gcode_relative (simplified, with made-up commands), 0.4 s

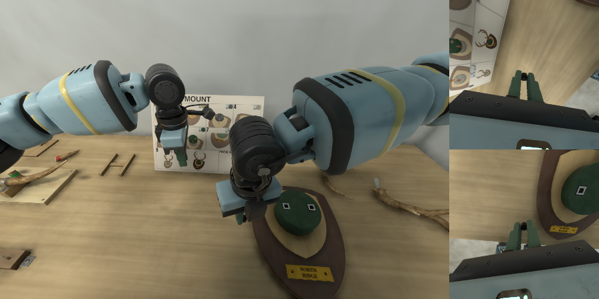R 342 -44 1010, -1 -1 -100, 28 -96 0, 13. L 494 118 1041, 0 0 -100, -99 -10 0, 13. Base. Head 0 42. Camera 173 1 1368, 74 0 -67, 0 -100 0

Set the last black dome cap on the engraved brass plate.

T1 G91 G1 X0.0 Y0.0 Z0.0 A0.0 B0.0 C0.0 S0.0
T2 G91 G1 X0.0 Y0.0 Z0.0 A0.0 B0.0 C0.0 S0.0
M100 (base) 3.3 -59.4 -0.8
